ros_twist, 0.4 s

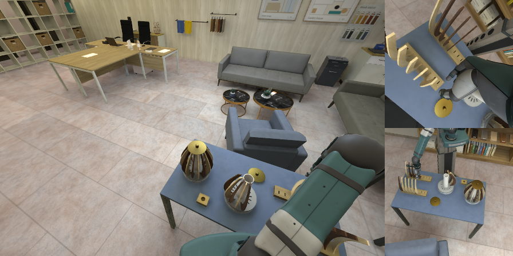R 402 -478 1074, 56 -22 -80, -74 30 -60, 16, tips 15 25 124, 15 69 125, 6 43 74. Base. Camera 24 167 1820, 75 -4 -66, -6 -100 0

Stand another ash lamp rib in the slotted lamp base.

twist: {linear: {x: 0.014, y: -0.067, z: -0.064}, angular: {x: 0.00, y: 0.02, z: -0.22}}
gripper: {position: 0.016}
thumb: {thumb_x: 0.000, thumb_y: 0.000, thumb_z: 0.000}
index: {index_x: 0.000, index_y: 0.000, index_z: 0.000}
middle: {middle_x: 0.000, middle_y: 0.000, middle_z: 0.000}
cmd_vel: {linear: {x: 0.000, y: 0.000}, angular: {z: 0.000}}
